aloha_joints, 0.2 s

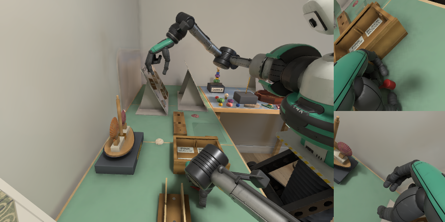R joints 101 61 -63 102 75 -86 32, 564 -261 282, 0 0 -100, 99 11 0, 35, tips 15 22 125, 23 71 126, 7 72 125, -10 40 66, -22 39 60. L joints 66 56 -69 113 99 -65 -55, 405 103 5, 0 0 -100, 18 98 0, 19, tips 16 -23 107, 17 -71 107, 6 -43 74, -10 -40 66, -21 -39 60. Torso joints 198. Camera 510 427 406, 2 -91 -41, -100 -3 3
[1.143, 0.981, -1.202, 1.965, 1.727, -1.138, -0.951, 0.20, 0.016, -0.023, 0.107, 0.017, -0.071, 0.107, 0.006, -0.043, 0.074, -0.010, -0.040, 0.066, -0.021, -0.039, 0.060, 1.765, 1.059, -1.103, 1.776, 1.316, -1.500, 0.563, 0.36, 0.015, 0.022, 0.125, 0.023, 0.071, 0.126, 0.007, 0.072, 0.125, -0.010, 0.040, 0.066, -0.022, 0.039, 0.060, 0.198]

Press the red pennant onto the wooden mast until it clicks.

[1.142, 0.982, -1.202, 1.966, 1.725, -1.136, -0.950, 0.21, 0.016, -0.022, 0.107, 0.017, -0.071, 0.107, 0.006, -0.043, 0.074, -0.010, -0.041, 0.067, -0.021, -0.039, 0.060, 1.765, 1.059, -1.103, 1.776, 1.317, -1.500, 0.563, 0.36, 0.015, 0.022, 0.125, 0.023, 0.072, 0.126, 0.007, 0.072, 0.125, -0.010, 0.040, 0.065, -0.021, 0.039, 0.059, 0.198]
